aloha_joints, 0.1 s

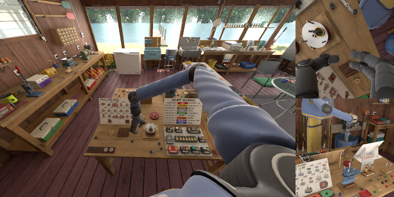R joints 87 35 -111 112 -70 -11 43, 644 -143 163, 0 0 -100, -54 84 0, 28, tips 0 -26 158, 15 24 160, -15 24 160. Torso joints 922. Base. Camera 138 -38 937, 72 -28 -64, -37 -93 0
[1.516, 0.610, -1.939, 1.958, -1.218, -0.194, 0.751, 0.18, 0.000, -0.026, 0.158, 0.015, 0.024, 0.160, -0.015, 0.024, 0.160, 0.922, 0.000, 0.000, 0.000]

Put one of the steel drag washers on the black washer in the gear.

[1.506, 0.494, -1.925, 1.929, -1.226, -0.190, 0.668, 0.18, 0.000, -0.026, 0.158, 0.015, 0.025, 0.160, -0.015, 0.024, 0.160, 0.923, 0.000, 0.000, 0.000]
